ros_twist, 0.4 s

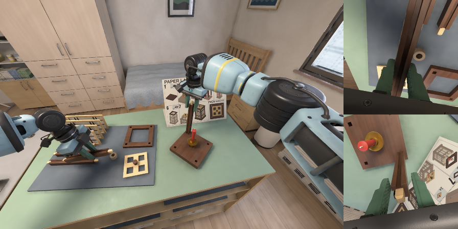R 636 -109 226, 0 -1 -100, 65 76 -1, 36. L 450 330 126, -1 -28 -96, 100 0 -1, 21. Base. Camera 148 -2 607, 75 -2 -66, -2 -100 0

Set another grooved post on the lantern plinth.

right_twist: {linear: {x: -0.044, y: 0.015, z: 0.124}, angular: {x: 0.23, y: 0.03, z: -0.40}}
right_gripper: {position: 0.045}
left_twist: {linear: {x: 0.049, y: -0.236, z: 0.062}, angular: {x: -0.56, y: 0.02, z: -0.02}}
left_gripper: {position: 0.000}
cmd_vel: {linear: {x: 0.000, y: 0.000}, angular: {z: 0.000}}
